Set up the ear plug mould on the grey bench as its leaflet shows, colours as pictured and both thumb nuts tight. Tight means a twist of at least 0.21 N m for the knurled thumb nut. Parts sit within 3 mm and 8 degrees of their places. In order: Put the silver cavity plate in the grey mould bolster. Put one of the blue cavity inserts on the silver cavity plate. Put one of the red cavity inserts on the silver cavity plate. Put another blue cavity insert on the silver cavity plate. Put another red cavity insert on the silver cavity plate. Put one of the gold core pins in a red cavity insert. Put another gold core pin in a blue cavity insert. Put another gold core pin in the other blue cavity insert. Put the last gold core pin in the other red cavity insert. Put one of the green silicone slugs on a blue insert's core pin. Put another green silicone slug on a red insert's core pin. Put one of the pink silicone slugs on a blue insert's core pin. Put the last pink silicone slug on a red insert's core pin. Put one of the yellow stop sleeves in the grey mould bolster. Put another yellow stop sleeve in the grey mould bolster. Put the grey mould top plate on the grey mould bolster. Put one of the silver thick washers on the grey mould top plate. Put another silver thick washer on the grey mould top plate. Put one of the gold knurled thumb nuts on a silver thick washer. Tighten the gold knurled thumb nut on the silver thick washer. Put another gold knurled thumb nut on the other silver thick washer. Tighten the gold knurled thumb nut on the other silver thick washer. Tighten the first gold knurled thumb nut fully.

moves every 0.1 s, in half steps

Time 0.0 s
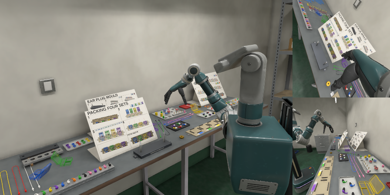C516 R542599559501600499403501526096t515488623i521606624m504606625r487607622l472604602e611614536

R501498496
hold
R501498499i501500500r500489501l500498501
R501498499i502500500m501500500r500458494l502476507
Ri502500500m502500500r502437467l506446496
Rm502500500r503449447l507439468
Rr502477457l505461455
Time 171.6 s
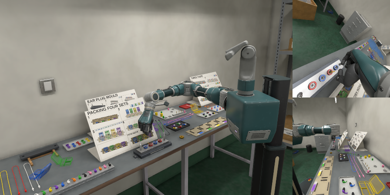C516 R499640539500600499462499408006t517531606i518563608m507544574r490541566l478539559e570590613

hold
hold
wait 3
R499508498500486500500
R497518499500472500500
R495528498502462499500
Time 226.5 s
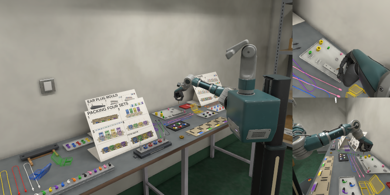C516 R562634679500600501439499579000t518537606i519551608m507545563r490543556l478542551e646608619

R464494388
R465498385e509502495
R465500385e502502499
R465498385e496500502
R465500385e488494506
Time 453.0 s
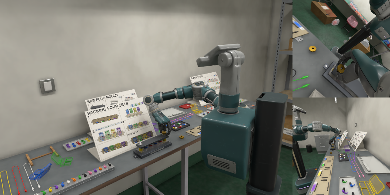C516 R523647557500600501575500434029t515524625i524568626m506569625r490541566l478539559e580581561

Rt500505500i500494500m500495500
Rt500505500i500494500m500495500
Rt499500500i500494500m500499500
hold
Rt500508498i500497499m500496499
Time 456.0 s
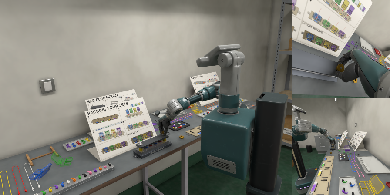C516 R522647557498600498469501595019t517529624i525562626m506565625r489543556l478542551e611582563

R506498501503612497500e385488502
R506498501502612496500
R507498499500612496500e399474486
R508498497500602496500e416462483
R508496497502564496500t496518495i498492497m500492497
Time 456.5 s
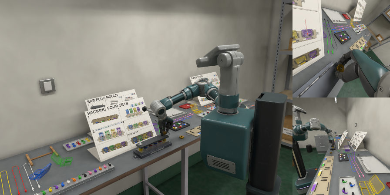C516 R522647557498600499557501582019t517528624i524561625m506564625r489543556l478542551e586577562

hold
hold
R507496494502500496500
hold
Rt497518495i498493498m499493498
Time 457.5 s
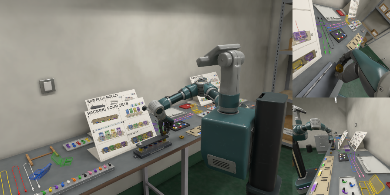C516 R523647557499600500561500579025t517524625i525563626m507566625r489543556l478542551e583576561

Rt499498500i500502500m500504500
R501500498t498494500i500510500m500507500r500498503l500499501
Ri499511500r500498506l501498505
Rt499498500i499507500r501498506l500498504
R499498497500500500500i499501500r500500503l501498506
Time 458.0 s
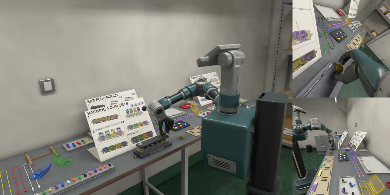C516 R523647557500600500560500580039t515519625i524574626m507573625r490540562l478540555e583576561

Rt500502500r500500502
Rr500500502l501500504
R501500498500472500500r500500502
R501500498500432500500r500500502l500500501e547492507
R503498499500402500500r500500502
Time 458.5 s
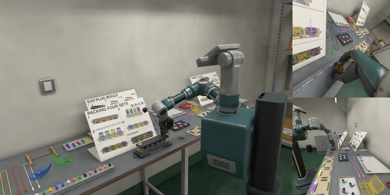C516 R523647557500600499534501594037t516521625i524573626m507573625r490540565l479539559e587575562

R501498498502392501500r500500502e594494508
R501500498502388501500
R499498497502388501500
R499498497502390501500e616520494
R499498497502390501500
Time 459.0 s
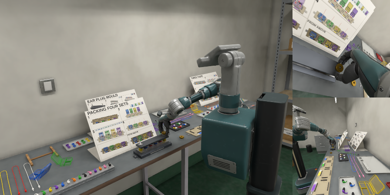C516 R523647557500600500443500582037t516521625i523573626m507573625r490540566l478539559e612577563

R499498497500394500500
R499498497500404500500
R499500497499412502500e547510488
R499500497499418502500
R500498500499424502500
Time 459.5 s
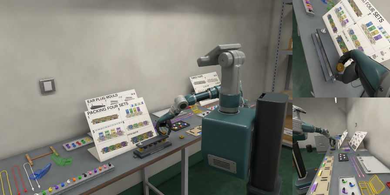C516 R523647557501600500401501516037t516521625i523573626m507573625r490540566l478539559e627580560

R499498497499426502500
R499498497499426502500
R499496497502424501500
R499498497502420501500
R499498497500410500500
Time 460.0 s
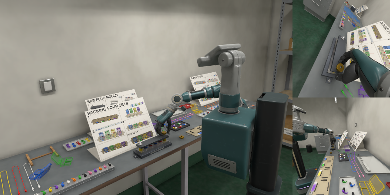C516 R523647557500600500413500451037t516521625i523573626m507573625r490540566l478539559e623582561

R500498496500400500500
R500498496500394500500e415506515
R500498496500390500500
R499498497501388498500e397498505
R502500496503388499500
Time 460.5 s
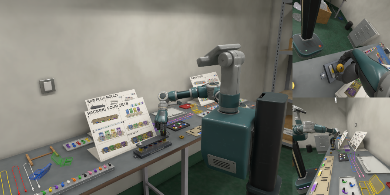C516 R523647557499600500487499401037t516521625i523573626m507573625r490540566l478539559e602584564

R502498496503388499500e400494494
R502500496503390499500
R501498498503390497500e417492486
R503500499503396497500
R502498501503432497500
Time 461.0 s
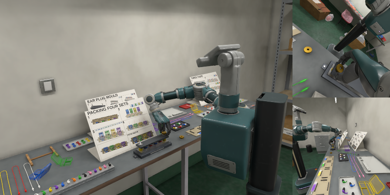C516 R523647557499600499572500430037t516521625i524573626m507573625r490540566l478539559e582582562

R503498499503472499500
R503498499503494499500
hold
R499500497
Rt499506500i500494500m499495500
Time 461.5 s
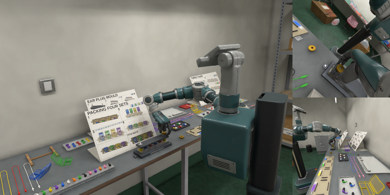C516 R523647557500600500576500435037t516521625i523573626m507573625r490540566l478539559e580582561

hold
Rt500506500i500494500m500495500
Rt500506500i500494500m500495500
Rt500501500i500494500m500495500
Ri500496500m500495500
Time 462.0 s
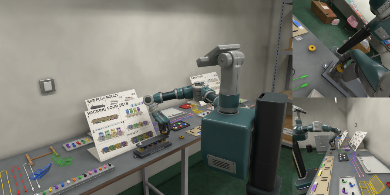C516 R523647557500600500576500434024t515526625i524564626m506566626r490540566l478539559e580582561

Rt501507498i500497499m500498499
Rt501515496i499495498m500496498r500500498l501500498
Rt502521494i499492497m500493497r500500497
Rm500492496l501501497
R502498496500524500500i498491497r500500497
R502498496500564500500r500500497l501500498e532500507
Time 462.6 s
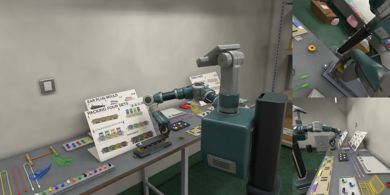C516 R523647557500600500572500431021t515528625i524563625m507565625r490540563l479540556e580583561

R501498498499596502500m499492497l500500498
R501498498499608502500r500500497l500500498
R499498497499612502500e585506511
R499498497499612502500r500501497l500501498
R499498497499612502500
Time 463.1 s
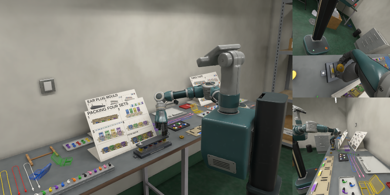C516 R523647557500600500490500401021t515529624i524564625m506566625r490540559l479540554e599583564

R500498500499610502500e603502495
R500500500499608502500m500491497r500501498l500501498
R500500500499608502500
R500500500499602502500e573494484
R500500500501590503500i499490497r499501499
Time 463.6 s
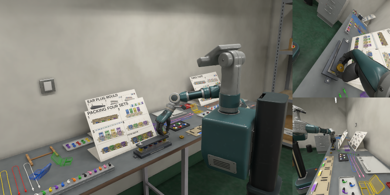C516 R523647557500600499414500450021t515529624i524565626m506566625r490542556l478542551e622583562

R500500500502580501500
R500500500500576500500
R501500498500576500500e518512495
R503500499500574500500e510522498
R502500501500578500500
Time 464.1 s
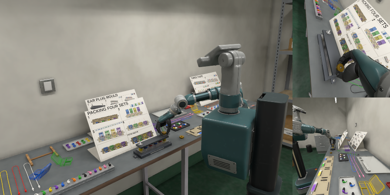C516 R523647557500600499401500514020t516529624i525564625m506566625r490542556l478542551e628584560

R502500501502584501500
R502500501502590501500
R502500501500598500500
R502500501500606500500
R502500501500612500500e395484515
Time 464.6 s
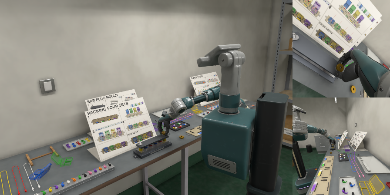C516 R523647557499600499441500581020t517529625i525564625m506565625r490542556l478542551e617583563

R502500501500612500500
R502498501501612498500
R503498499501612498500t499519494m500493497r500501500e394494497
R503500497499612497500e398476488
R503500497499604497500e412454481
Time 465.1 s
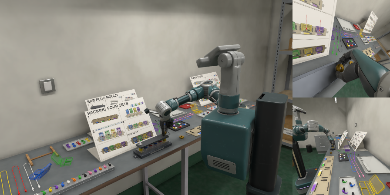C516 R523648557498600500534501594021t515527625i525563625m506564625r490543556l478542551e590580563

R503498497499568497500e444460484
R503498497501530498500
R505498498
hold
Rt503519495
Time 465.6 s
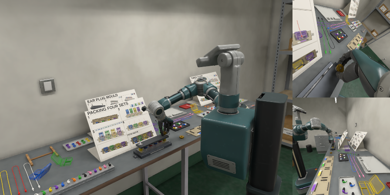C516 R523647557499600501561500580021t514527624i524562625m506564625r490543556l478542551e583575561

Rt501510498i499496499m500497499
Rt499500500i500501500m500499500
Rt499499500m500501500
Rt500499500i500502500m500502500
Rt500499500i500502500m500503500
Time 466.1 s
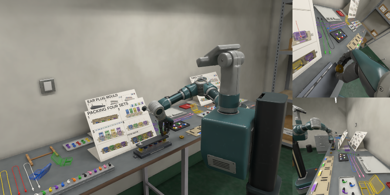C516 R523647557499600501561500579025t514524625i525564625m506565625r490543556l478542551e583575561

Rt499499499i500503500m500504500
Rt500496499i500508500m500507500r500498503l500499503
Rt500496499m500505500r500497504
Rt501498500i499505500r500498506l501498506
Rm500501500
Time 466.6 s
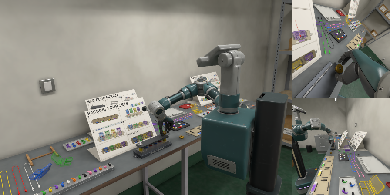C516 R523647557500600500561500580037t514520624i524572625m506572625r490540560l478540554e583575561

Rt501501500l500500503
Rr500500502l500500502
R501498498500476500500r500500502
R501500498500436500500r500500502
R501500498500404500500r500500502l501500501e570492509
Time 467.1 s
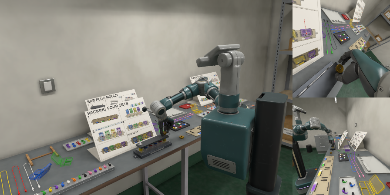C516 R523647557500600500544500590037t515520624i524572625m506573625r490540564l478539558e586575562

R501500498500392500500
R501498498503390499500e604500506
R501498498503388499500
R500498496500388500500
R499500497500390500500e611528490
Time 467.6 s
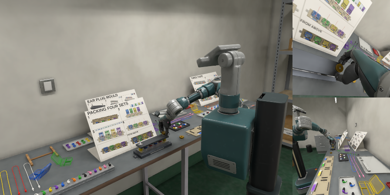C516 R523647557501600500452501588037t515520624i524572625m506573625r490540566l479539559e611576563

R501500498501394503500
R499498497501404503500
R501500498500412500500
R499498497500418500500e530504491
R498498499499424502500
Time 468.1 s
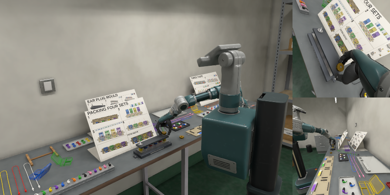C516 R523648557501600501403501524037t515520624i524572625m506573625r490540566l479539559e627580560

R498498499499426502500
R499500497500426500500
R499498497500424500500
R500498496500420500500
R502498496500412500500
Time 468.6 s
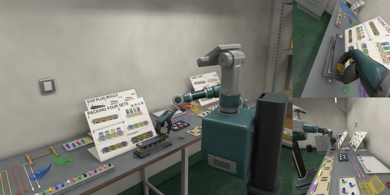C516 R523648557500600500408500460037t515520624i524572625m506573625r490540566l479539559e623582561

R500498496500400500500
R499498497500394500500e415504515
R499498497500390500500
R500498496500388500500
R500500496501388498500e395500500
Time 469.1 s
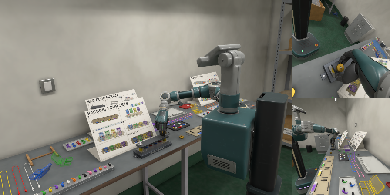C516 R523647557499600500476499403037t515520624i524572625m506573625r490540566l479539559e603584564

R502500496503388499500
R503498499503390499500e406492490
R503498497503390497500
R501498498503394497500e428488484
R501500498503426497500
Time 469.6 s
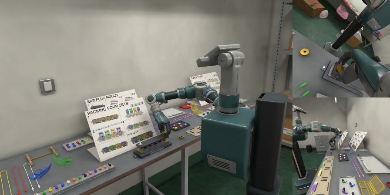C516 R523647557499600499565500424037t515520624i524572625m506573625r490540566l479539559e582582562

hold
R503500499503494499500
R503498499
hold
Rt500505500i500496500m500496500
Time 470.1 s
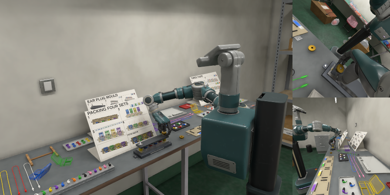C516 R523647557500600500575500434037t515521624i524572625m506573625r490540566l479539559e579581561

hold
Ri500496500m500496500
Rt500504500i500495500m500496500
Rm500496500
Rt500499500i500495500m500496500
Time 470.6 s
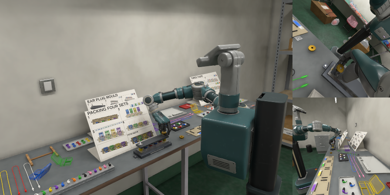C516 R523647557500600500575500434025t515526624i524566625m506566625r490540566l479539559e579581561

Ri500495500m500495500
Rt500506499i500498499m500498499
Rt501513497i499496498m500496498r500500497l500500498
Rt501519495i499493497m500494496
R501500498500520500500t501517496m500493497r500500497l501500497
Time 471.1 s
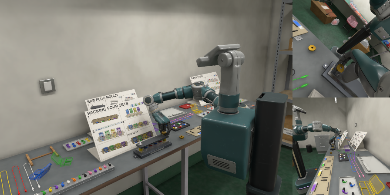C516 R523648557500600500575500434022t515528624i524564625m506565624r490540563l479539557e579581561

R501500498500560500500i499492498m500492497r500500497
R501498498499594502500l501501498e553506512
R501500498499608502500t502515496r500500497l500500498
R499500497499610502500t503515496l500500498
R499500497499610502500i498491498r500501497l500500498e593508508
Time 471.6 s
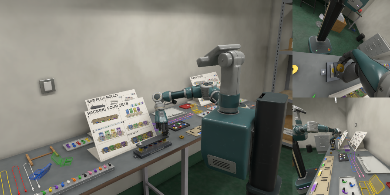C516 R523647557500600500502500400021t514528624i524564625m507565625r490540559l479540554e593583564

R501500498499612502500
R501500498499612502500t503515496r500501498l500501498e600498496
R500500500499610502500
R500500500499608502500
R500502500499602502500r500501499l500501499e574496484
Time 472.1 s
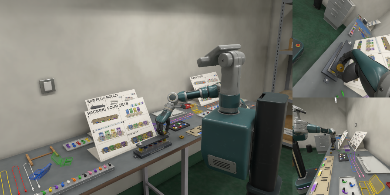C516 R523647557500600500419500441021t516528624i524565626m507565625r490541557l478541552e617583563

R501502498501590503500
R501502498502580501500
R502502501502576501500i498490497r499501499
R502502501500574500500e525508493
R503502499500574500500e514524497
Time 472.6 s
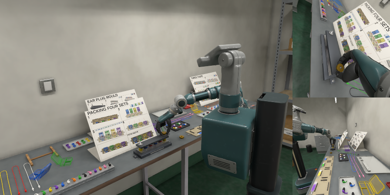C516 R523647557500600499400500505021t516528624i524565626m507565625r490543556l478542551e628582560

R503502499500576500500
R502502501502582501500
R502502501502588501500
R502502501501596498500
R503502499501604498500e416484518
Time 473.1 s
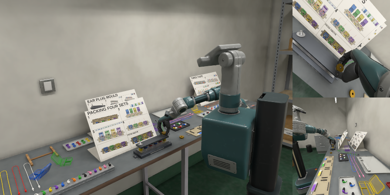C516 R523647557499600499431500572021t517528624i524565626m507564624r489543556l478542551e622584562

R503500499501610498500t499515496m499494498
R503500499501612498500
R503500499501612498500e387490505
R504500500501612498500
R505500498501612498500e401492492
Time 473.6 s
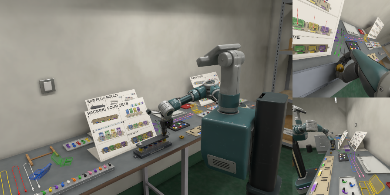C516 R523648557498600500520501598021t515527625i524563625m506563624r489543556l478542551e596581564

R503500497499610497500e409470484
R503500497499576497500t501517495i499492498m500496499e437462484
R503500497502536496500
hold
hold
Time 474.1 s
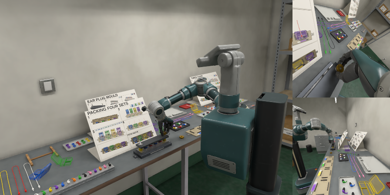C516 R523648557499600501561500580021t514527624i524563625m506563625r489543556l478542551e583576561

Rt502515496i498494498m500496499
R503500497498500499500t501506498i499498499m500499499
Rt500499500i500501500m500501500
hold
Rt500499500i500502500m500502500
